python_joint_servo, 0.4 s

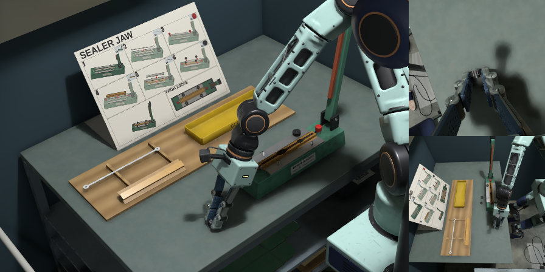R joints 28 43 55 129 -46 16 -23, 398 232 24, 7 42 -91, 99 -16 0, 19. Torso joints 372. Base. Camera -523 875 1151, 65 -45 -61, -61 -79 -8
arm.servo_j([0.496, 0.756, 0.954, 2.252, -0.794, 0.277, -0.409])
arm.gripper.move(0.019)
torso.move(0.372)
base.move(0.000, 0.000, 0.000)

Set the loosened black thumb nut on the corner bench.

arm.servo_j([0.495, 0.755, 0.953, 2.253, -0.795, 0.276, -0.409])
arm.gripper.move(0.032)
